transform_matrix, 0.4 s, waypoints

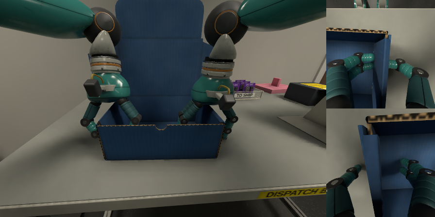R 467 -105 868, 0 3 -100, -3 100 3, 87, tips 0 -53 146, 12 52 147, -12 52 147. L 436 115 876, -28 -3 -96, -3 100 -3, 19, tips 0 16 127, 12 -19 129, -12 -20 133. Base. Head 0 25. Camera 199 0 1064, 91 0 -42, 0 -100 0
right matrix: -1.000 -0.029 0.000 0.467 -0.029 0.999 0.027 -0.105 0.000 0.027 -1.000 0.868; gripper: 0.087; thumb: 0.000 -0.053 0.146; index: 0.012 0.052 0.147; middle: -0.012 0.052 0.147
left matrix: -0.961 -0.027 -0.276 0.436 -0.018 0.999 -0.034 0.115 0.277 -0.028 -0.960 0.876; gripper: 0.019; thumb: 0.000 0.016 0.127; index: 0.012 -0.019 0.129; middle: -0.012 -0.020 0.133
base: 0.000 0.000 0.000
head: 0.000 0.436

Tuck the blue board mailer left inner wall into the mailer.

right matrix: -1.000 -0.026 -0.005 0.466 -0.026 1.000 -0.006 -0.106 0.005 -0.006 -1.000 0.858; gripper: 0.089; thumb: 0.000 -0.052 0.146; index: 0.012 0.053 0.147; middle: -0.012 0.055 0.147
left matrix: -0.961 -0.028 -0.276 0.437 -0.018 0.999 -0.037 0.115 0.276 -0.030 -0.961 0.878; gripper: 0.000; thumb: 0.000 0.003 0.121; index: 0.012 -0.001 0.122; middle: -0.012 -0.018 0.130
head: -0.001 0.436
